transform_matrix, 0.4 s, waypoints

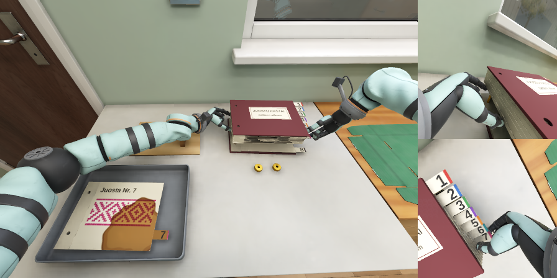R 587 -335 66, -15 87 -47, 9 -46 -88, 6, tips 13 26 105, 13 52 105, 5 37 63. L 672 -95 49, -3 -90 -44, -100 4 -1, 45, tips 11 0 105, 11 -78 105, 5 -37 60. Base. Head -2 31. Camera 250 -4 454, 64 -2 -77, -3 -100 1
right matrix: 0.985 0.086 -0.147 0.587 0.170 -0.458 0.873 -0.335 0.008 -0.885 -0.466 0.066; gripper: 0.006; thumb: 0.013 0.026 0.105; index: 0.013 0.052 0.105; middle: 0.005 0.037 0.063
left matrix: -0.027 -0.999 -0.027 0.672 -0.436 0.036 -0.899 -0.095 0.900 -0.012 -0.436 0.049; gripper: 0.045; thumb: 0.011 0.000 0.105; index: 0.011 -0.078 0.105; middle: 0.005 -0.037 0.060
base: 0.000 0.000 0.000
head: -0.030 0.549

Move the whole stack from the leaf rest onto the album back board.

right matrix: 0.985 0.087 -0.147 0.587 0.171 -0.459 0.872 -0.334 0.008 -0.884 -0.467 0.062; gripper: 0.004; thumb: 0.013 0.026 0.104; index: 0.013 0.050 0.105; middle: 0.005 0.037 0.062
left matrix: -0.026 -0.999 -0.027 0.672 -0.444 0.036 -0.895 -0.096 0.896 -0.012 -0.444 0.045; gripper: 0.046; thumb: 0.013 0.000 0.105; index: 0.013 -0.078 0.106
base: 0.001 -0.001 0.000
